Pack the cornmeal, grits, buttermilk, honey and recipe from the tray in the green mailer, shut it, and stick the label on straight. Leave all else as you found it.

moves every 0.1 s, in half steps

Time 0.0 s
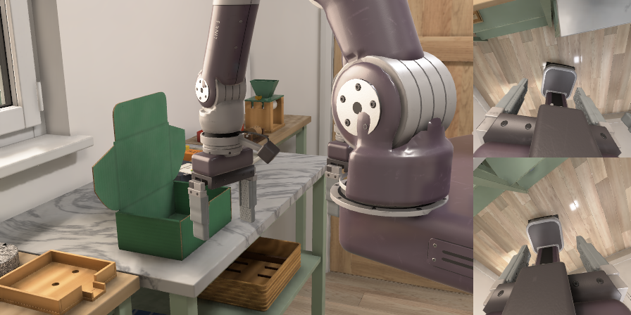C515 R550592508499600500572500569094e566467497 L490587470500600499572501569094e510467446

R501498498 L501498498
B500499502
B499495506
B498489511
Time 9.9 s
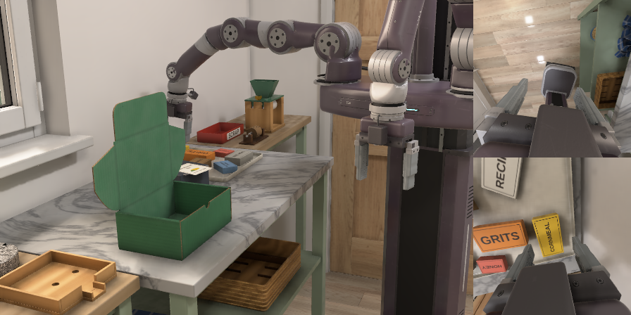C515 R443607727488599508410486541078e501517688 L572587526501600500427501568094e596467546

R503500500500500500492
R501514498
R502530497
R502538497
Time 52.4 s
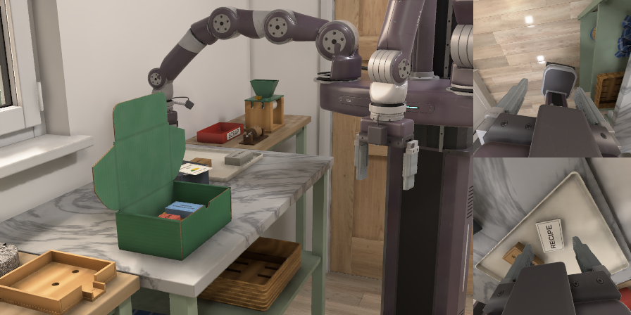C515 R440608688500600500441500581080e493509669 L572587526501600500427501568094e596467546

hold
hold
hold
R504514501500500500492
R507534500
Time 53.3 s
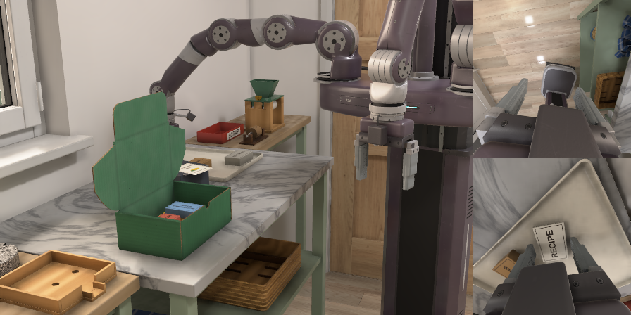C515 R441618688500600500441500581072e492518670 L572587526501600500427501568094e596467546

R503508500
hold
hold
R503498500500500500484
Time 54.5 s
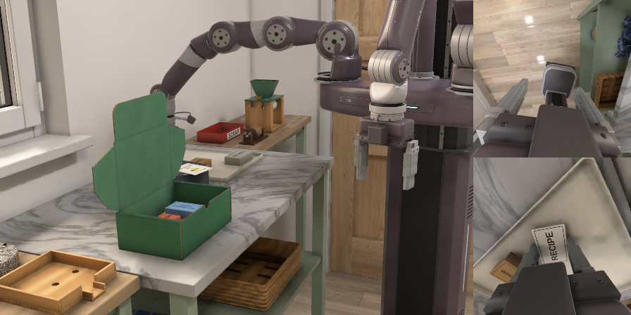C515 R441620688500600500441500581057e492519670 L572587526501600500427501568094e596467546

R502442501
R503422500
R504414498
R510412490500502500500
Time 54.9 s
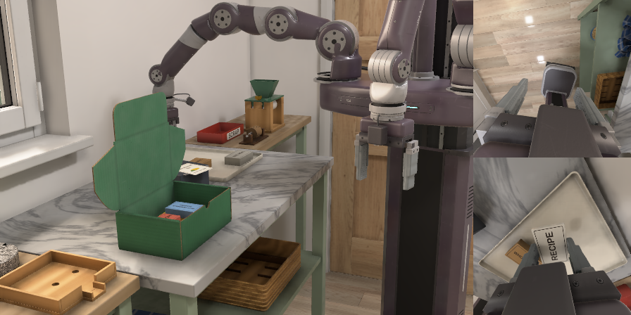C515 R441603688500600500442500581057e493506669 L572587526501600500427501568094e596467546

R521422475500506500500
R539446444498516499500
R557472415498524499500
R568490404500528500500
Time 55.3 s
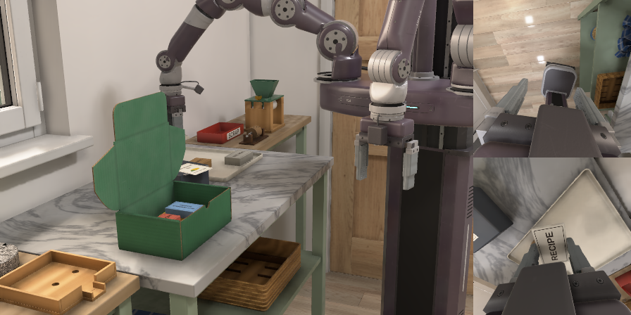C515 R450594674499600500453500588057e497489663 L572587526501600500427501568094e596467546

R572494399501528498500
R569496399500528497500
R569498399498528499500
R569500402498528499500
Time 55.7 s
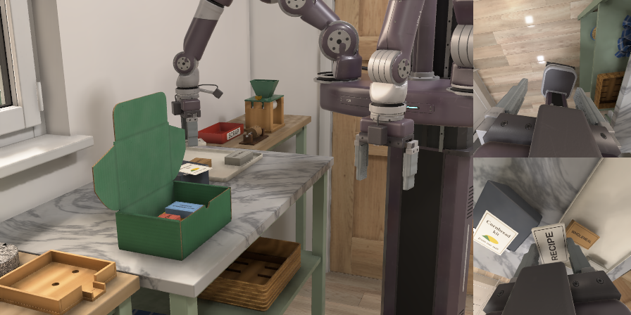C515 R464594652499600501472499596057e502479650 L572587526501600500427501568094e596467547

R570498400498528499500
R570498400498528499500
R569498399498528499500
R567498398500528500500
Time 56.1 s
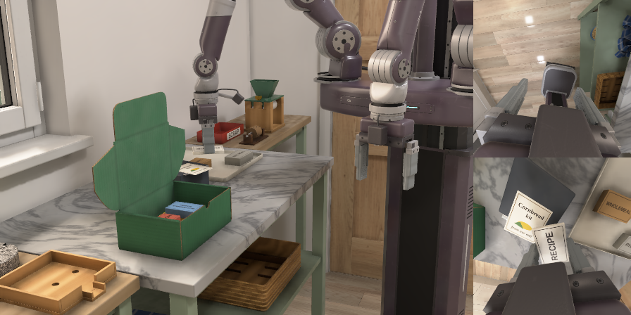C515 R478594631499600500493500600057e506474636 L572587526501600500427501568094e596467547

R564498398500528500500
R561500393498530499500
R549500392498530499500
R527498388498528499500
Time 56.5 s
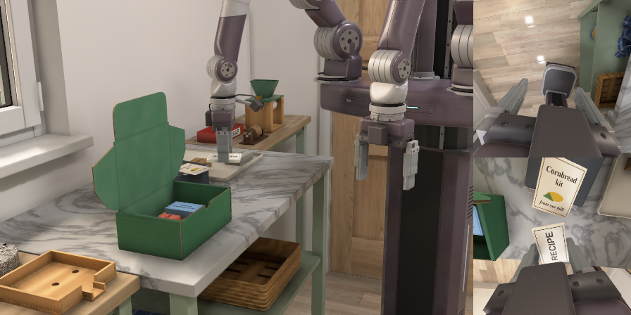C515 R489594607500600501514499599057e513472620 L572587526501600500427501568094e596467547

R503498384497528500500
R477500386497528500500
R452500393498528499500
R434500400498524499500
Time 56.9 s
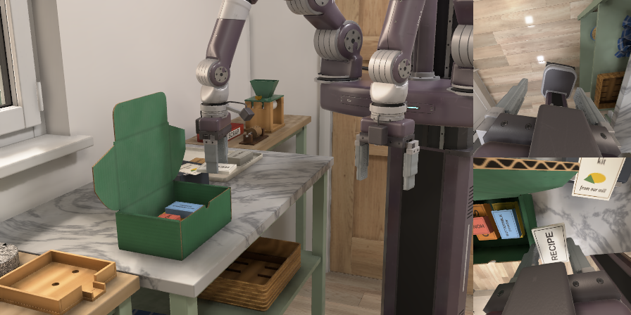C515 R482594584500600501534499594057e514477607 L572587526501600500427501568094e596467547

R426500408497520500500
R427500417497514500500
R434500424499508502500
R453502449498504503500
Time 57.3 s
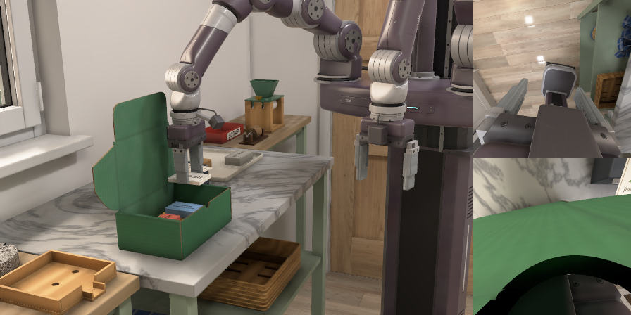C515 R467594567501600501543499591057e509490599 L572587526501600500427501568094e596467547

R474504471
R489502487
hold
hold
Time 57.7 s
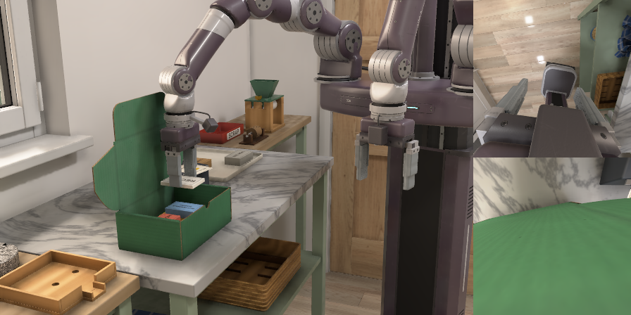C515 R464595565500600500543500590057e508494598 L572587526501600500427501568094e597467547

hold
R500520500
R500542500
R500554500500502500500
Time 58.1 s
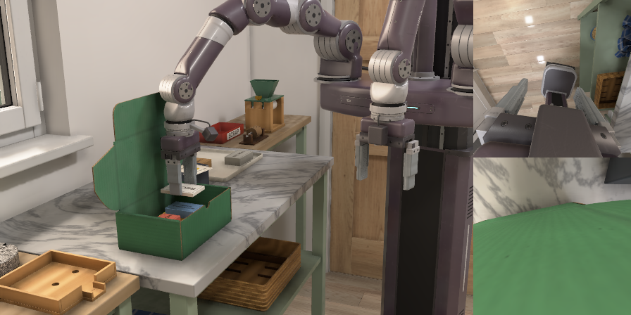C515 R464601564500600500543500590057e507498597 L572587526501600500427501568094e596467547

R500550500
R500538500500500500500
R503522500500500500515
R503510500
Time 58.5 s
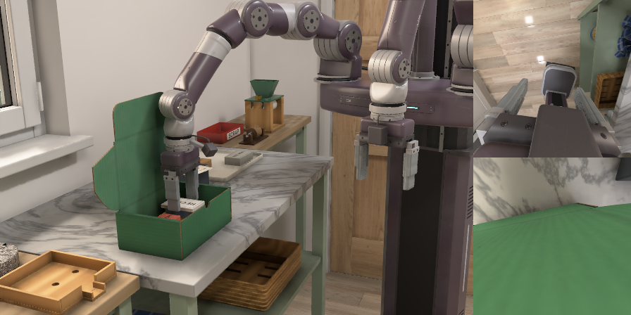C515 R464609564500600500544500590072e506505596 L572587526501600500427501568094e596467547

hold
hold
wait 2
R502470501 L501492496499514502460
R503444502500498500464 L501484488500528503460
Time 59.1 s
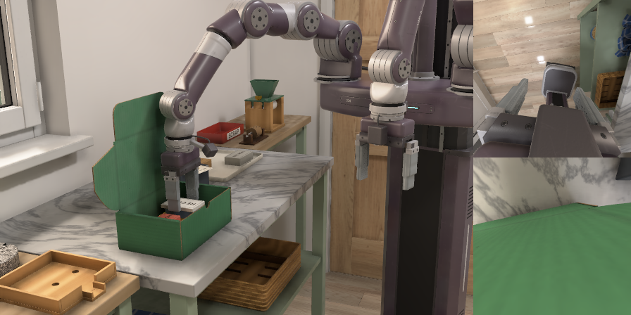C515 R464607564500600500544500590072e506504596 L572586525501600500430501571079e597467547

R508426506499492502500 L502476484499540504460
R516424509499484502500 L500474480498548506482
R517442510499468502500 L500472480499550504500
R517464510497456500500 L498472479501550506500
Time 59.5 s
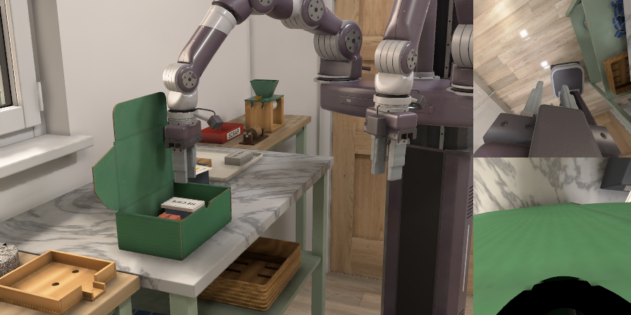C515 R466593566499600499531502595036e509490599 L572581521497600500457499590036e600464546

R517478510497450500500 L498474479501550506500
R521480513497448500500 L498472479498552506500
R522480514499450502500 L500472480498552506500
R524478515499450502500 L500472480499552504500
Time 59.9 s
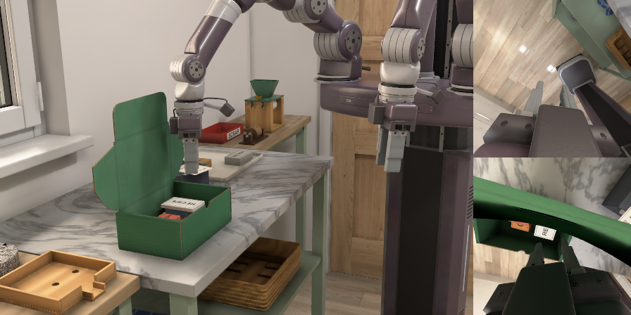C515 R470588568498600496494503600036e512484601 L571575517493600502494497600036e604462546

R525478513497450500500 L500472480499552504500
R523480512497450500500 L499472482498550506500
R522482514496450502500 L499472482498550506500
R524482515496450502500 L500474480499550504500
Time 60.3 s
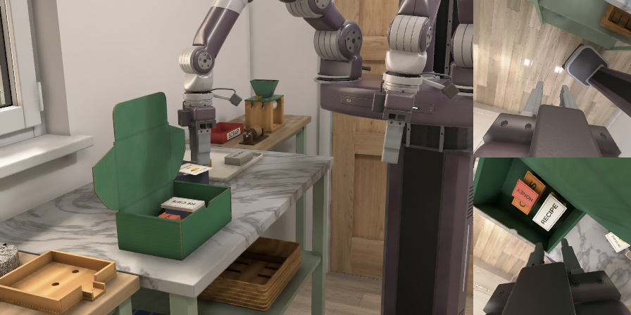C515 R475584570499600494457505590036e515478604 L571570512491599505532498595036e607461545

R524480515497450500500 L500472480499552504500
R525480513497450500500 L500474483499550504500
R523480512497450500500 L501480486499540504500
R523480512498448503500 L501484488499528504500
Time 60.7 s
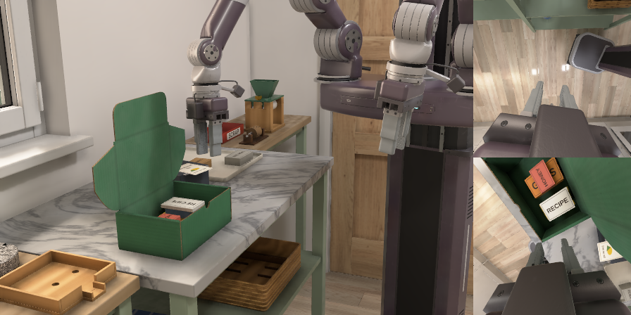C515 R480580573500600491427506568036e518473607 L571564508490599508563500578036e608460544

R523480509498448503500 L501490496500516503500
R523482509497450500500
R521482508497450500500
R522482507497450500500
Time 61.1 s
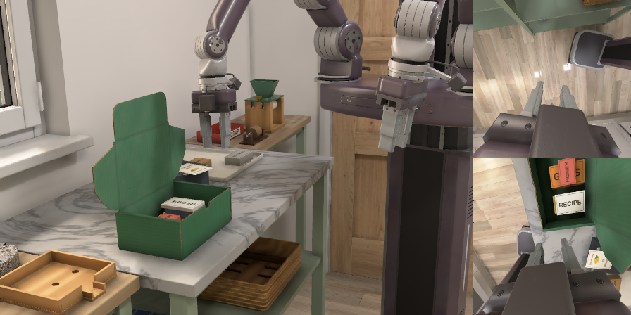C515 R484577575502599490407506535036e521469609 L571563507490599510568500573036e608460543

R525480506496450502500
R526478504496450502500
R527476500497448500500
R527478500497448500500
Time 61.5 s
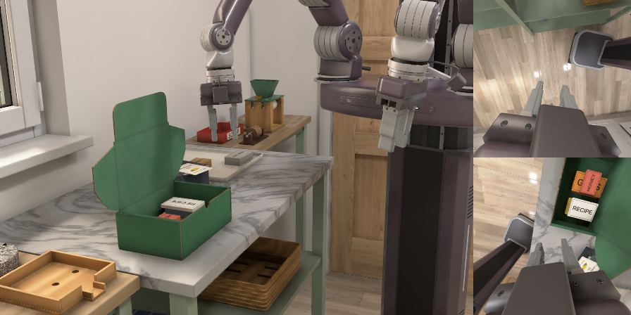C515 R490572575505599489400505498036e525465611 L571563507490599510568500573036e608460543

R527478497496450502500
R526478494496450502500
R526478494499450502500
R524478495499450502500
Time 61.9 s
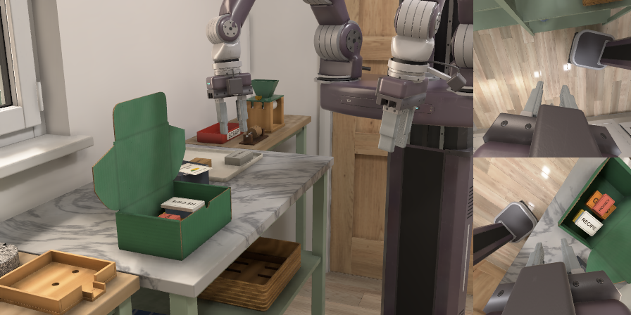C515 R495568574507599489408503461036e529462611 L571563507490599510568500573036e608460543

R525480493496450502500
R524480495496452502500
R520484497497460500500
R514486498497472500500
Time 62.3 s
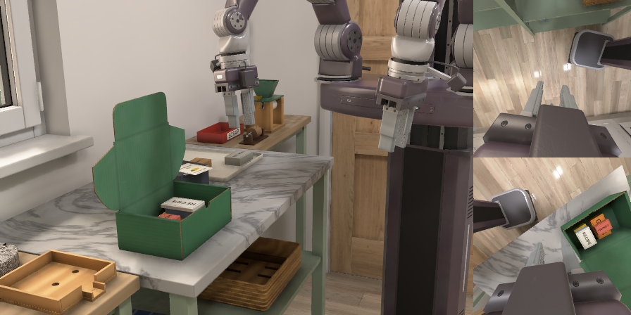C515 R500564573509599490427500431036e532459612 L571563507490599510568500573036e608460543

R508492499498486499500
R504498501500496500500
hold
hold
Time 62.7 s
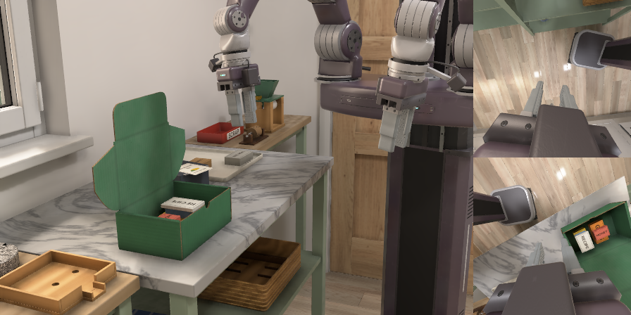C515 R501563572510599490432500427036e533459612 L571563507490599510568500573036e608460543

hold
hold
R500498503
L503498502
R500500503
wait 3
